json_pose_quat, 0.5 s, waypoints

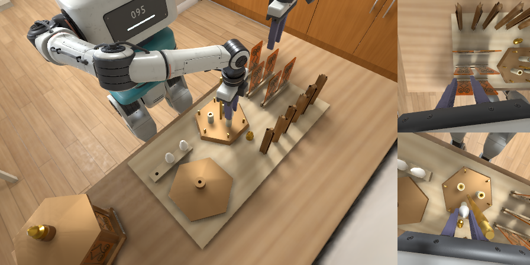R 445 100 122, 0 0 -100, -29 96 0, 31. L 373 405 211, 0 0 -100, 18 -98 0, 40. Base. Camera 763 -265 781, -43 29 -85, 66 75 -8
{"right": {"position": [0.445, 0.100, 0.122], "rotation": [0.000, 0.148, -0.989, -0.001], "gripper": 0.031}, "left": {"position": [0.373, 0.405, 0.211], "rotation": [0.000, -0.996, -0.090, 0.002], "gripper": 0.040}, "base": [0.000, 0.000, 0.000]}

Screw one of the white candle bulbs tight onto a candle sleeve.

{"right": {"position": [0.443, 0.095, 0.122], "rotation": [0.000, -0.391, -0.920, -0.001], "gripper": 0.027}}
